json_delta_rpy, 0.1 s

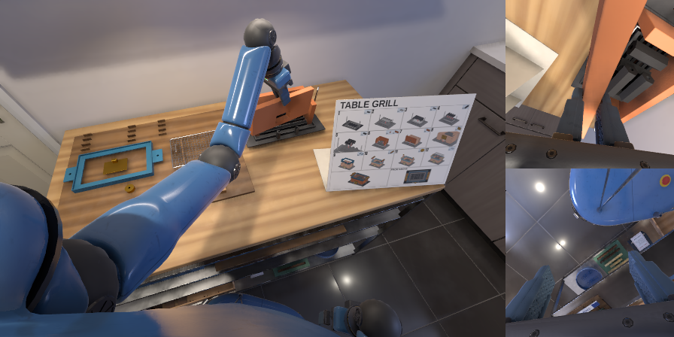R 175 -214 780, 0 0 -100, 0 100 0, 94. L 716 65 1078, 27 -31 -91, 68 73 -5, 20. Base. Camera 102 17 1529, 57 14 -81, 24 -97 0

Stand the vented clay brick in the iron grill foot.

{"left": {"position": {"x": 12.4, "y": -6.4, "z": -10.5}, "rotation": {"roll": -0.1, "pitch": -1.2, "yaw": -3.6}, "grip": 0.10}}
